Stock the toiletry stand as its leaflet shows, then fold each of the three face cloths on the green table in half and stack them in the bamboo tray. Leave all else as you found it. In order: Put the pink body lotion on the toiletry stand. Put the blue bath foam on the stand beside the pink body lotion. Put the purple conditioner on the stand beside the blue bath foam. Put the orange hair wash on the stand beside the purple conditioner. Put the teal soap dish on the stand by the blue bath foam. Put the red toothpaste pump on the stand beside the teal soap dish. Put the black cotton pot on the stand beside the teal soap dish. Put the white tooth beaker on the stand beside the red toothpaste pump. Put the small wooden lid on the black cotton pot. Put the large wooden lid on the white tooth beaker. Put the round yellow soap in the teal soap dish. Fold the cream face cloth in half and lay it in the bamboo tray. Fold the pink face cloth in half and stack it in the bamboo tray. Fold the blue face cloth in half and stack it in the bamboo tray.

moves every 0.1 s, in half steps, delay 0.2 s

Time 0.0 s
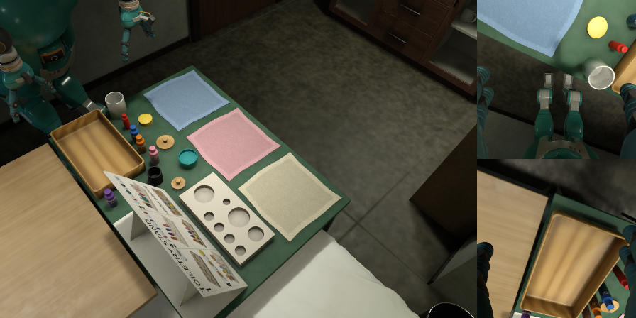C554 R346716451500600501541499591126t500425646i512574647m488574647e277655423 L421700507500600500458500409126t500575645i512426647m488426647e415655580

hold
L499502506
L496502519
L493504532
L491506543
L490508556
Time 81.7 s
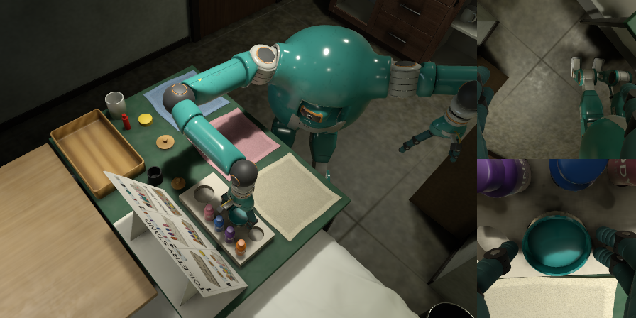C554 R514755377500600500432500573078t500452646i512547647m488547647e466690434 L653711412500600500401500512126t500575645i512426647m488426647e716671448

R500464500t500511500i500488500m500488500
R498456502t500511500i500488500m500488500
R492450508500502500500t500508500i500493500m500493500
R482448520500506500500t500504499i500497499m500497499
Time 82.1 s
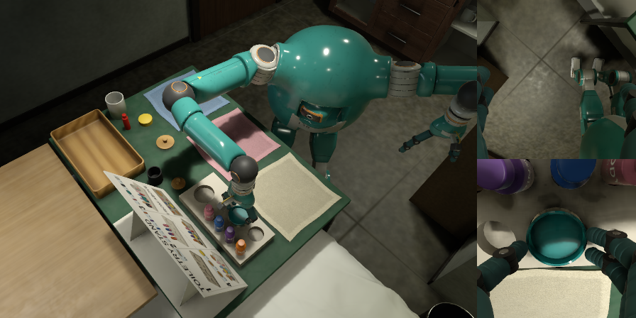C554 R514748377500600500432500573053t500464646i512535647m488534647e466687435 L653711412500600500401500512126t500575645i512426647m488426647e716671448

R462460539500512500500t500503500i500497500m500496500
R445476556500516500500t500503499m500497499
R437484564500520500500t500508498i500494499m500494499
R436486568502520500500t500501500i500499500m500499500
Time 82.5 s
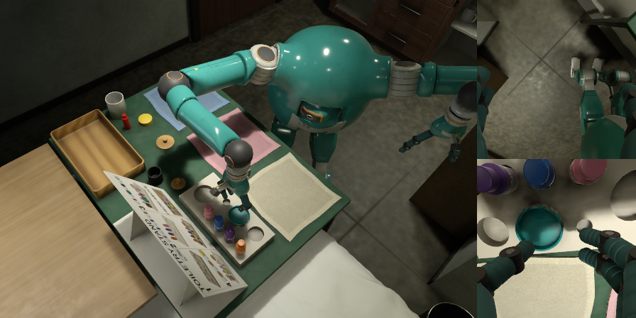C554 R507739385500600499438501578042t500470645i512530647m488529647e460683444 L653711412500600500401500512126t500575645i512426647m488426647e716671448

R434486568502520500500t500505499i500496499m500496499
R433488567502520500500t500499501i500499500m500500501
R431492565502524500500t500503500i500497500m500497500
R428496562502528500500t500498501i500501501m500501501
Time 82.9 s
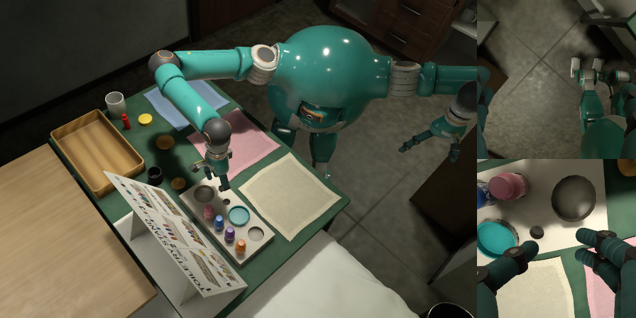C554 R492736399500600499450501587034t500475644i512526646m488526646e452679463 L653711412500600500401500512126t500575645i512426647m488426647e716671448

R427498560500532500500i500500501
R429498559500532502500m500501500
R429500559502532502500
R429500557502534500500
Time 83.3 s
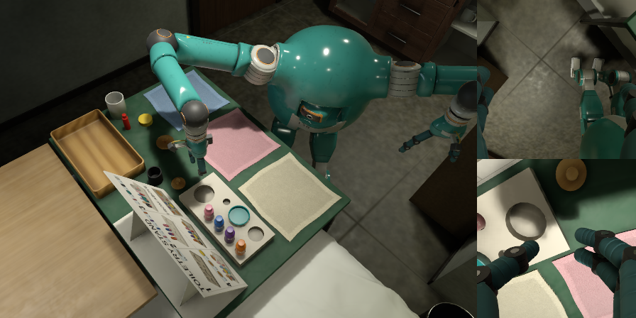C554 R477736412500600500471500596036t500473645i512526647m488526647e449675482 L653711412500600500401500512126t500575645i512426647m488426647e716671448

R427500558500534500500e508490578
R427500558500532500500
R429500557500532500500
R427502560500534500500
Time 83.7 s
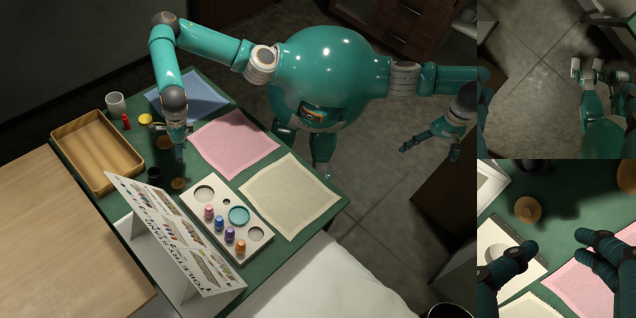C554 R462736424500600500495500600036t500473645i512526647m488526646e451672499 L653711412500600500401500512126t500575645i512426647m488426647e716671448

R429500559500534500500
R429500557500532502500e517494549
R427500558500532502500e516498544
R427500558500532500500e517496539
